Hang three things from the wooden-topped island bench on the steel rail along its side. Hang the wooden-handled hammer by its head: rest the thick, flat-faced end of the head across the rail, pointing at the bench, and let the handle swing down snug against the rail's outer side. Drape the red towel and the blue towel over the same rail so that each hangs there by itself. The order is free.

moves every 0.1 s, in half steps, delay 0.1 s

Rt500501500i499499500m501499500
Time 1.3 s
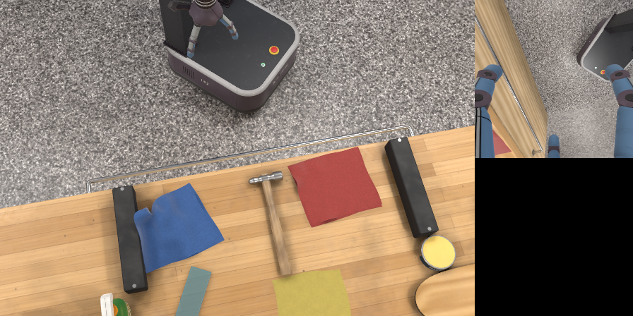C568 R489824477500600500556500583142t500418647i571541647m429541647e495762501

Rt500503500i495497501m505497501
Rt500503500i482489506m518489506
Ri482489505m518489505
Ri481489504m519489504
Ri481490502m519490502
Ri481490500m519490500
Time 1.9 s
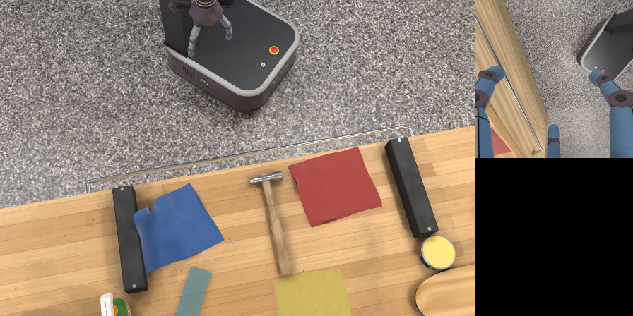C568 R489824477500600500556500583116t500422647i552530652m448530652e495762501

Ri481490499m519490499
Ri482489497m518489497
Ri482489496m517490496
Rt500498500i484490495m515491496
Rt500497499i488493496m514492496
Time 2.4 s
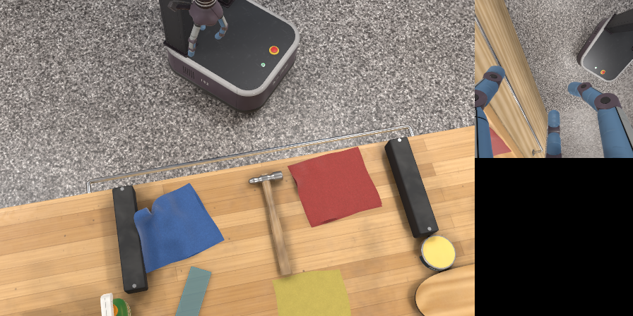C568 R489824477500600500556500583070t500421647i521512650m478513650e495762501

hold
Rt500498500
hold
R503500492500508500500
R508500479498520500500
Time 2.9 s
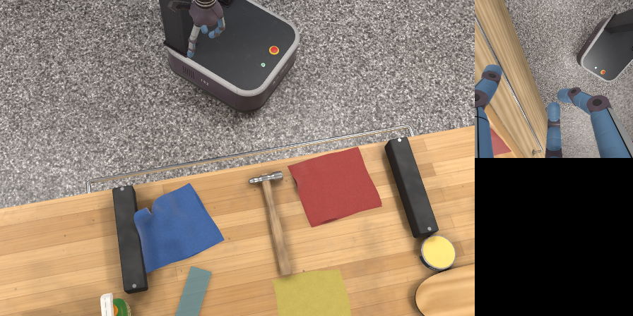C568 R489824477500600500556500583057t500418646i512507647m489506646e495762501

R516500460496538500500
R524500441494554501500
R537500420492572501500
R549500401490590499500
R558498390488602497500
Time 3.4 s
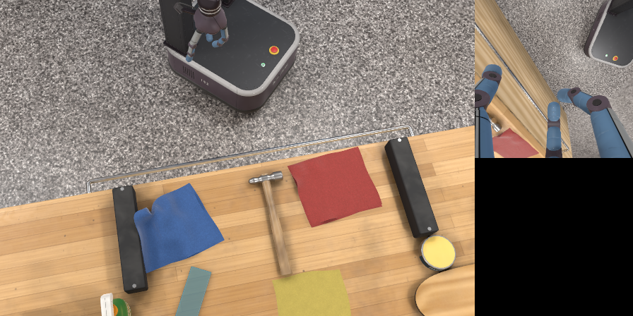C568 R493824466499600497582503558057t500418646i512507646m490506646e500762491

R563498385487608493500
R569498387485610491500
R574498388485610489500
R580496390485608487500
R584496389487608485500
